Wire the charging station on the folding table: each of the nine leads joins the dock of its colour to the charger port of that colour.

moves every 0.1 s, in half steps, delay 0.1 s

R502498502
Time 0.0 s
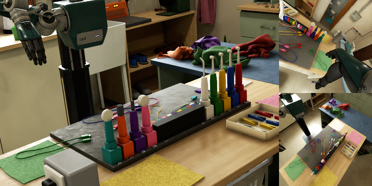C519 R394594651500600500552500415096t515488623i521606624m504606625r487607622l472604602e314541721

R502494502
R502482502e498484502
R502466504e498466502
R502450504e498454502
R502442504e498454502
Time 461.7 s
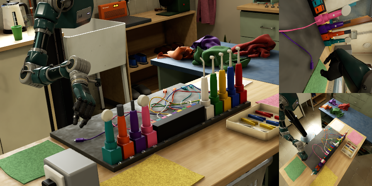C519 R431648615457582462566500425011t515528624i515565626m506543574r490540566l479539559e373626704

R502500500500540500500
R502500500500540500500
R502500498500540500500
R502500498500542500500
R502498498500542500500
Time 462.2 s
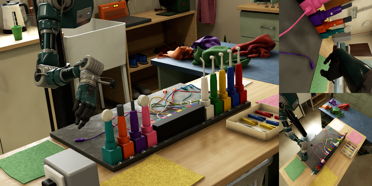C519 R431649615447582479535499406011t515528624i515565626m506543574r490540566l479539559e388629703

R502500498500540502500
R500504498500536502500
R500510498500534500500
R498520500500524500500
R500526500498514500500
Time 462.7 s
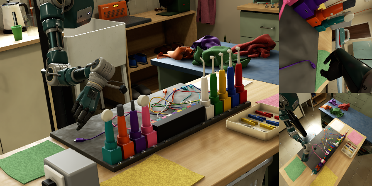C519 R432651614443582498503500400011t515528624i515565626m506543574r490540566l479539559e402627700

R498522502
hold
R500500504500500500500
hold
hold
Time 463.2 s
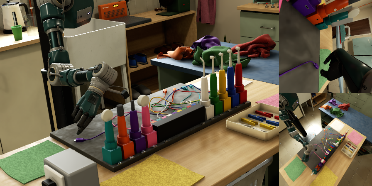C519 R431654614442582500499499400011t515528624i515565626m506543574r490540566l479539559e404627700

R502520502498500500500
R504542504494500500500
R504550504
R500538502
R498522502
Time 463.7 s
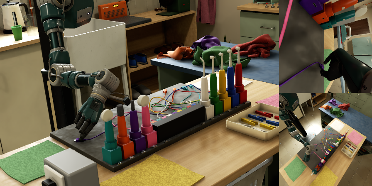C519 R432662614442582498499497400011t515528624i515565626m506543574r490540566l479539559e404628702

hold
hold
hold
R496500502500502500500t502500501
R496500502500506500500
R494498500500508500500
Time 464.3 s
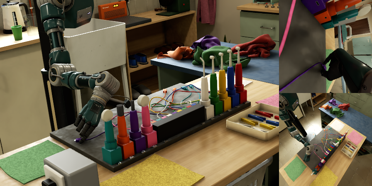C519 R432663614442582498498497400010t514529624i515565626m506543574r490540566l479539559e405628702

R494498500500508500500t502500500
hold
Rt502500500
hold
Rt501506500i501494500
Rt500506500
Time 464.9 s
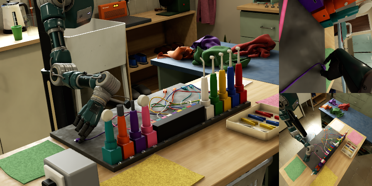C519 R432663614442582501494497400011t515528625i515565626m506543574r490540566l479539559e406627701

Rt500507500i501494500
Rt500507500i500494500
Rt500507499i500494500
Rt501507498i500495498
Rt502515495i502487495m500500498r500500498l500500498
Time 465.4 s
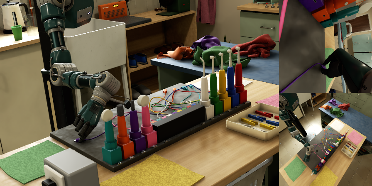C519 R432663614442582501494497400002t514534625i516558627m506543574r490540566l479539559e406627701

Rt503518493i503483492m500500497r500500497l501500497
Rt502512496i502489496m500500497
Rm500500497r500500497l501501497
Rm500500497r500500497
Rm500500497l500500498
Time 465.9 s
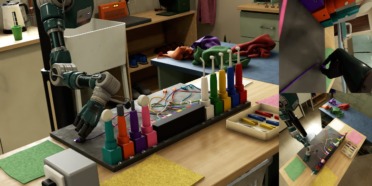C519 R432663614442582501494497400001t514534625i516557626m506544570r490540562l479539556e406627701

Rm500500497r500500497l500500498
R500494504
R498474504m500500497r500501497l500501498
R498452502500498500500
R498440502500488498500m500500497l500501498
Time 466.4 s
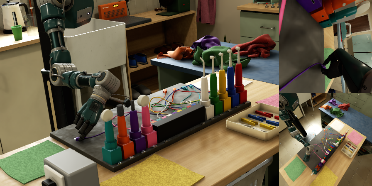C519 R432660614442582501494497400001t514534625i516557626m506544566r490540558l479540553e406627702

R498442506500476500500r500501499
R498458508500466500500
R498476508500462500500m500501498r499501499l500501499
R498490506500460500500
R496494506500460500500
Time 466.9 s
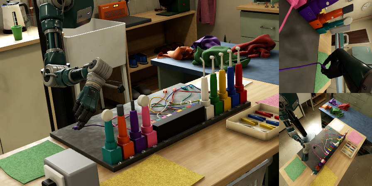C519 R432650614444582487518497402002t514534625i516557626m506545563r490542556l478541551e398629702

R496496506500460500500r500501499
R496496508500460500500
R498496508498460498500
R496496508498460498500
R496496506500460500500
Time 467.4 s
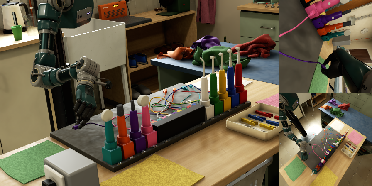C519 R431650615452582468551496414002t514534625i516557626m506545562r490543556l478542550e384629705

R496496506500460500500t502512496i502488495
R496496506500462500500i502489496
R494496506500462500500i502488496
R494494506500460498500t501511497i501489497
R496494506500460498500t501512497i501488496
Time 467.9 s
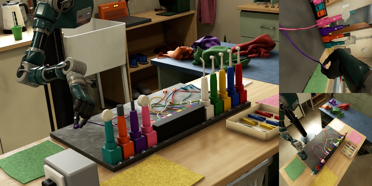C519 R431649615465582454577497436002t515535624i516558626m506545562r490543556l478542550e369626705

R496496506500460500500i502487495
R494498504500460500500t501511497i502488496r500501500
R494496504500460500500t501512496i502488495
R494496504500460500500t501515495i502486495
R498496504500460500500t501513496i502488496
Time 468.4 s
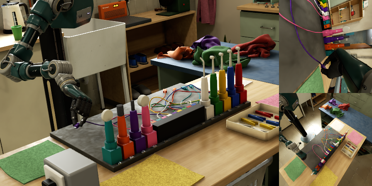C519 R431648615483582445594497466002t515534625i516557626m506545562r490543556l478542550e354616702

R502496502502460498500
R510498502502460498500t501512496i502487495
R518498501500460498500
R528500501500460500500t501511497i502488496
R538500500500460500500i502489496
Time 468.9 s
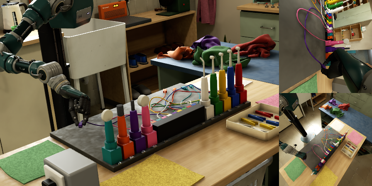C519 R433648615503582443600496501002t514534625i516557625m506545562r490543556l478542550e345600693

R550500498500460500500
R558502497500460498500
R564500495500460498500
R564500497500460498500t501514495i502487495
R566500497500458498500t502516494i503485494
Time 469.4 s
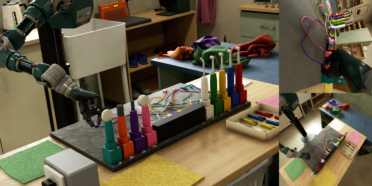C519 R448648613523582447594496534002t514534625i516557626m506545562r490543556l478542550e352593682

R564504497500458498500t502518494i503483493
R564510493500462498500t502520493i503480492
R559516489500468498500t503522492i503478490
R545524488500480500500t502515495i502485494
R527528487500490500500t502510497i502489496
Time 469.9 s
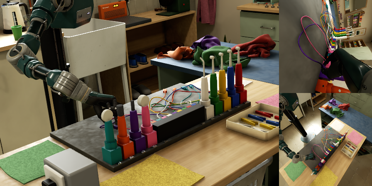C519 R464651611539581457579495562001t514535624i516557625m506545562r490543556l478542550e373600676

R510520494
Rt502511497
R498498502
hold
hold
